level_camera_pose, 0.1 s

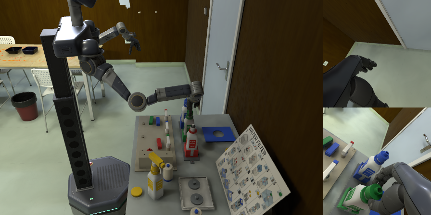R 167 785 1203, 0 100 0, 6 0 100, 31, tips 14 23 124, 24 69 125, 7 70 125, -10 41 64, -21 39 58. L -218 673 1931, 0 100 0, -59 0 -81, 96, tips 15 12 123, 21 -106 124, 4 -106 125, -13 -107 122, -28 -104 102. Base. Camera 986, 0 53 85, 100 0 0
R542696551500600500506500600031t500500500i500500500m500500500r500500500l500500500 L446668733500600500441500419096t500500500i500500500m500500500r500500500l500500500 B500500500

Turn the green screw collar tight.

R542697550500600500550500587016t501505499i500497499m500497499r500500498l500501498 L445668733500600500441500419096
